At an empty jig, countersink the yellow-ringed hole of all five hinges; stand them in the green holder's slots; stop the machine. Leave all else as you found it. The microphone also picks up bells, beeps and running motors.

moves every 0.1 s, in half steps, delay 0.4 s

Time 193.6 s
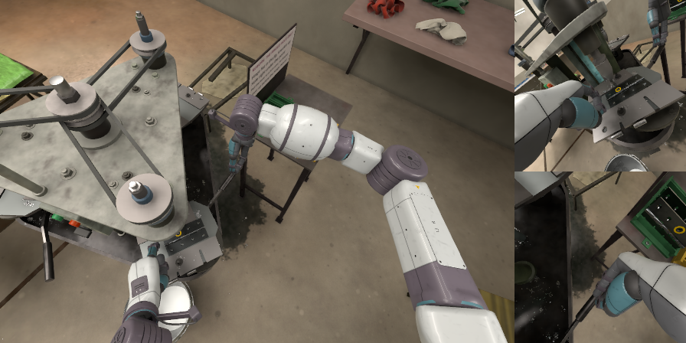C562 R495684358475579444532562572000t519551651i531563654m506564653e608632329 L449675266494599510548512413000t545404617i540364649m507450580e421633129

Rm500501500
hold
hold
hold
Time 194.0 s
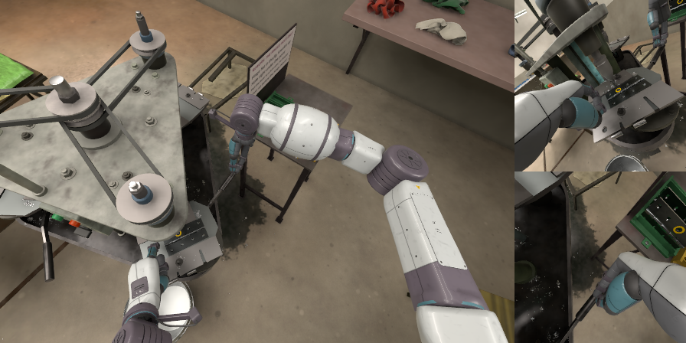C562 R495684357475579443532562572000t519551651i530564654m506564654e609632329 L449675266494599511548512413000t545404617i540364649m507450580e421633129

Rt501501500i499499500
hold
hold
R497496489491500503500 L500514500
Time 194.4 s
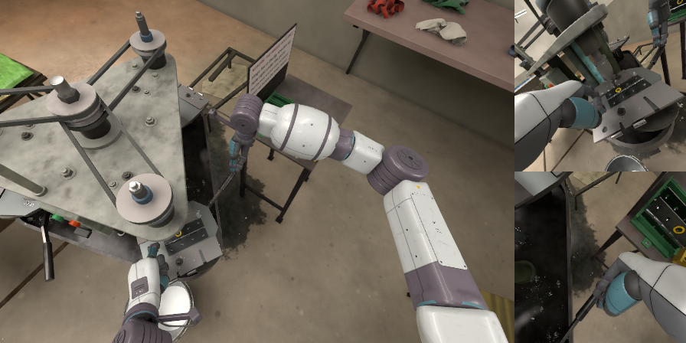C562 R495684357475579443532562572000t519550651i531564654m506565654e609632329 L449675266494599511548512413000t545404617i540364649m507450580e421633128

R496490476484498507500t501499501i500501500m500502501 L500526500
R493486459476496510500t501493501i500507500m500507500 L506528503
R493484448469494511500t501488501i500511500m500511500 L513520507
R491482442463494514500t501489501i500511500 L525510511
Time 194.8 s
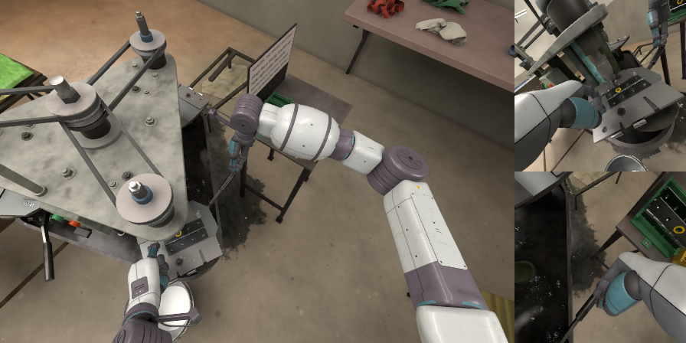C562 R495684357474577442532563570000t519550651i530564654m506565654e609632329 L449676266494599511548513413000t545404617i540364649m507450580e421634128

R493486442462496515500m500506501 L535506516e503502531
R496494445462496515500 L548500523e504500544
R502502448462494515500t501500500 L555500527e508504551
R505508453460494514500 L558500527e511508554
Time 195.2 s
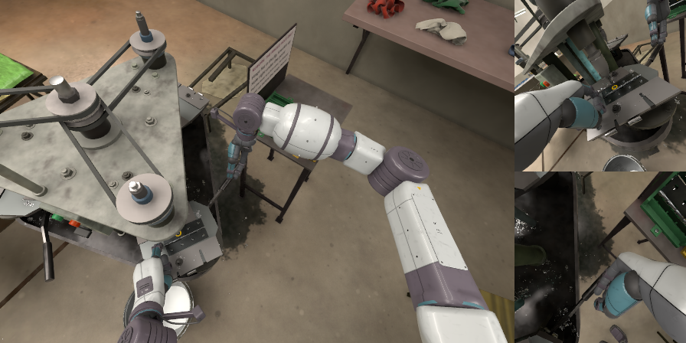C562 R493680346471562427524578557013t520540653i530574654m506574654e610633329 L451680267495599511548512413000t545404617i540364649m507450580e422637130

R509514455460494514500 L554500526e511508551
R510520456463494514500 L544500522e508506542
R510522459463496514500t501501500 L531500517
R510522462466496514500 L517500509
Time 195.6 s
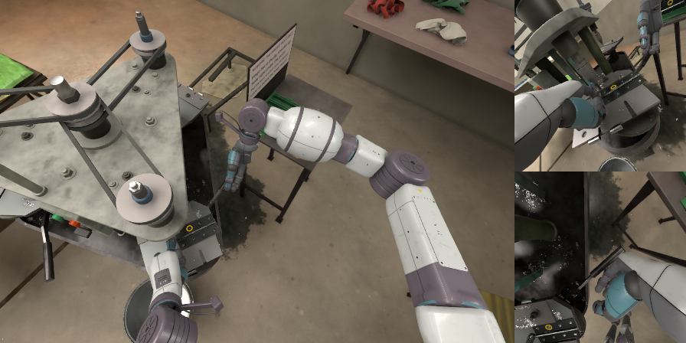C562 R493678335468538413514592535018t521538653i530577654m506576655e613636328 L461680272494599511548512413000t545404617i540364649m507450580e423638139

R507520468472496511500
R507514476479498507500
R504508484486498506500
R503504492491498503500e501500499
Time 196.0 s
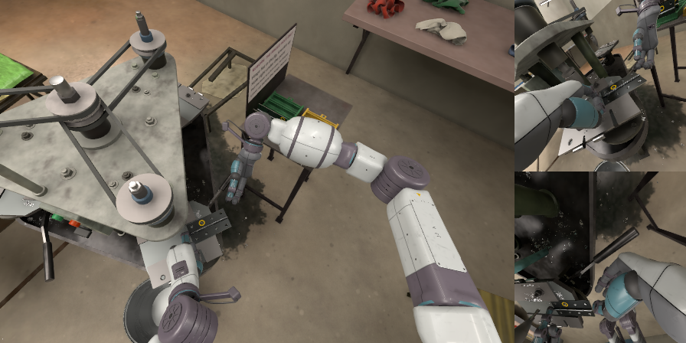C562 R495682325469512406504599511017t521539653i530577654m506576655e616642326 L468680276494599511548512413000t545404617i540364649m507450580e425639146

hold
hold
hold
hold
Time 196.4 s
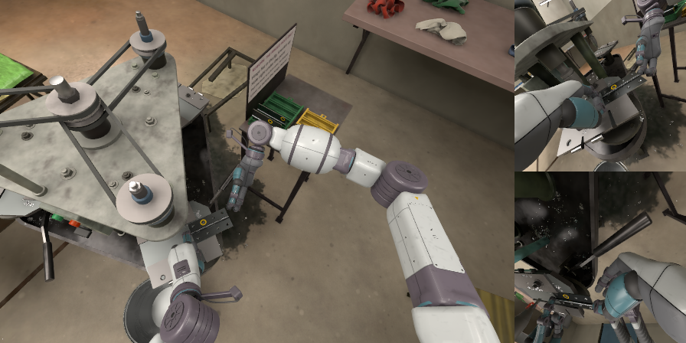C562 R496683322470500404500600500017t522539653i530577654m506576655e616644325 L468680276494599511548512413000t545404617i540364649m507450580e425639146

hold
hold
L500500497
hold
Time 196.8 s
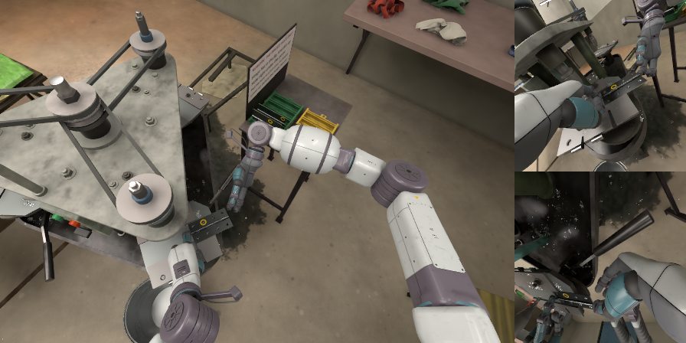C562 R496683322471500404500600500017t522539653i530577654m506576655e616644325 L468680276494599511548512413000t545404617i540364649m507450580e425639146

hold
hold
hold
hold
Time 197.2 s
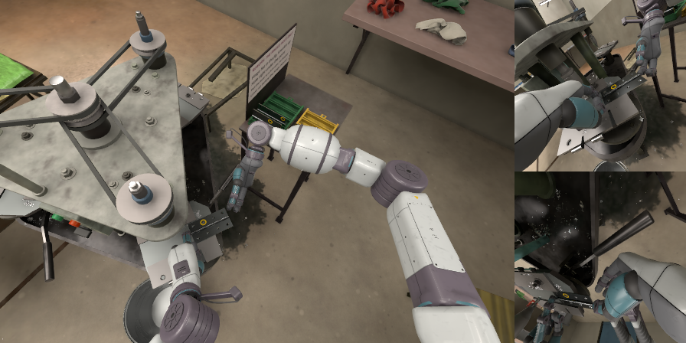C562 R496683322471500404500600500017t522539653i530577654m506576655e616644325 L468680275494599511548512413000t545404617i540364649m507450580e425639146

hold
hold
hold
hold
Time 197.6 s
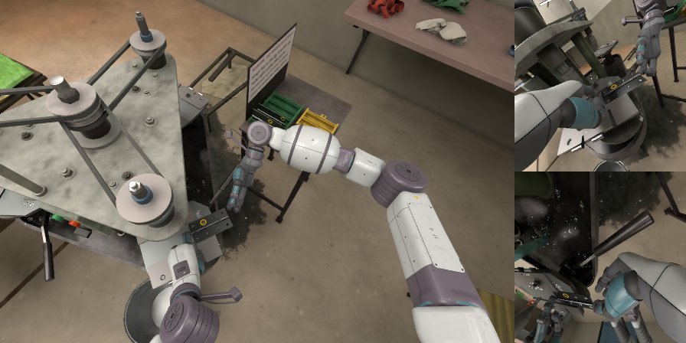C562 R496683322471500404500600500017t522539653i530577654m506576655e616644325 L468680275494599511548512413000t545404617i540364649m507450580e425639146

hold
hold
hold
hold
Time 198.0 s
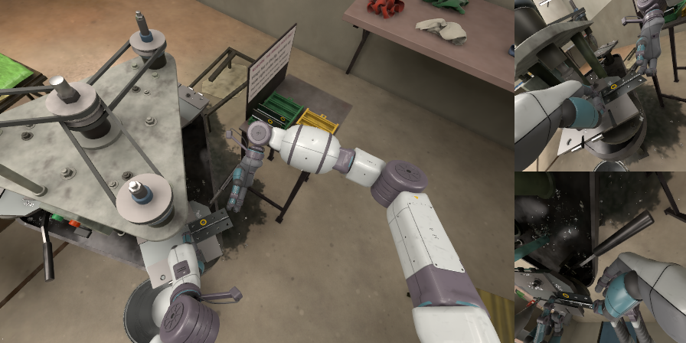C562 R496683322471500404500600500017t522539653i530577654m506576655e616644325 L468680275494599511548512413000t545404617i540364649m507450580e425639146

R487502490499500501500 L496498499
R475502480 L496494496
R468502473496500501500 L499484487496498499500
R469502474496500501500 L507474479493498496500
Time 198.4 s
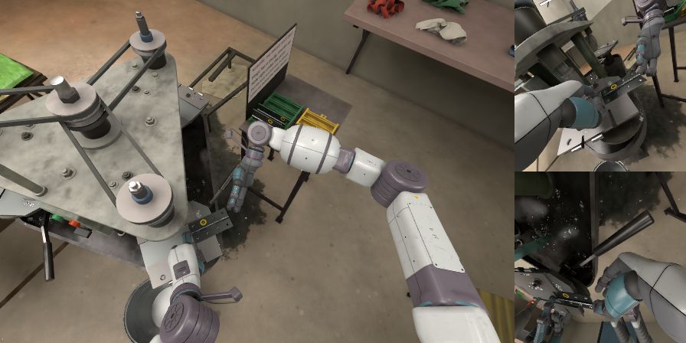C562 R496683322471500404500600500017t522539653i530577654m506576655e616644325 L468680275494599511548512413000t545404617i540364649m507450580e425639146

R473502476496498501500 L514464472489494494500
R476502479 L519460470485488490500
R485500487497500500500 L516458473482480487500e498464527
L513462476482478487500
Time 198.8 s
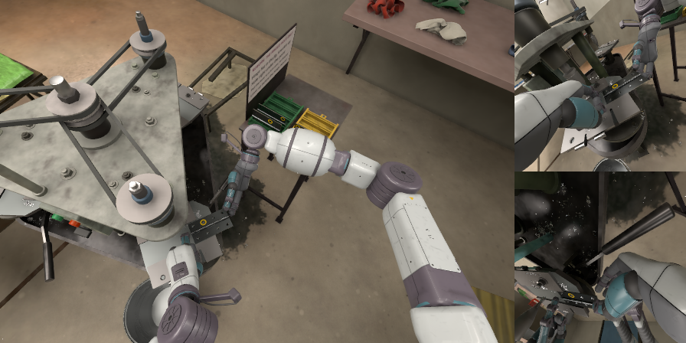C562 R491683317471497404499600497017t522539653i530577654m506576655e613647324 L468677273496600509549510413000t545404617i540364649m507450580e424637145

L511468480483478489500
L509474483485482490500
L506480489487486493500
L504488493492492497500
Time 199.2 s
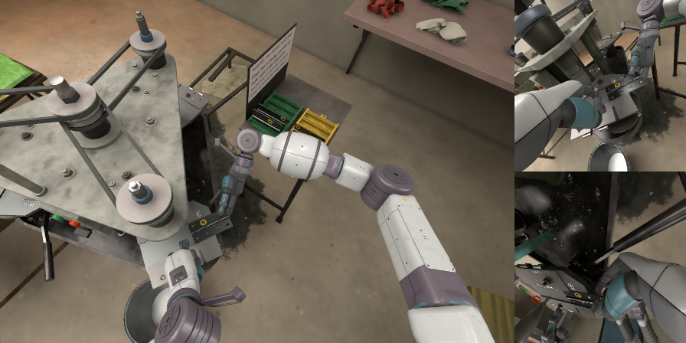C562 R487683314471495404499600496017t522539653i530577654m506576655e610649324 L472669267503600498558497419000t545404617i540364649m507450580e424631149

L503494497496496499500
hold
hold
hold
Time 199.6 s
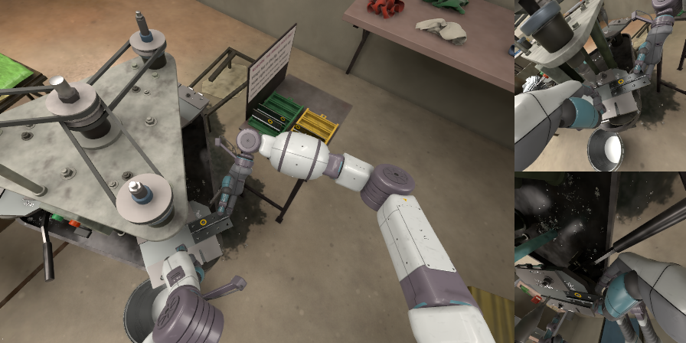C562 R487683314471495404499600496017t522539653i530577654m506576655e610649324 L474665264509599491566487426000t545404617i540364649m507450580e424628153

hold
hold
hold
hold
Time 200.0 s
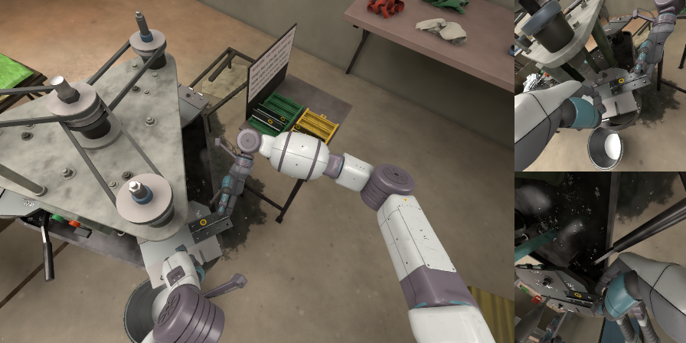C562 R487683314471495404499600496017t522539653i530577654m506576655e610649324 L474665263509599490566486426000t545404617i540364649m507450580e424628153

hold
hold
hold
hold
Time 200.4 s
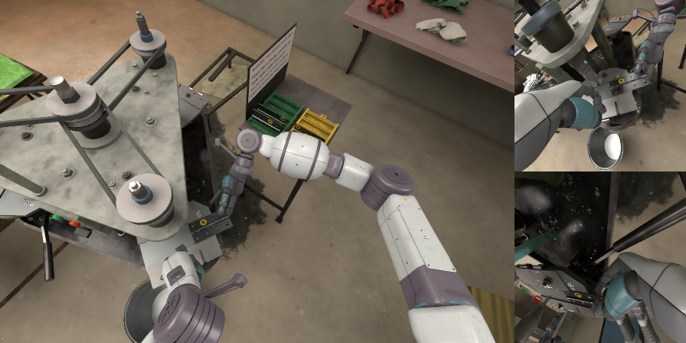C562 R487683314471496404499600496017t522539653i530577654m506576655e610649324 L474665263509599490566486426000t545404617i540364649m507450580e424628153

hold
Rt500502500i500498500m500497500
Rt500504500i500496500m500495500
Rm500495499
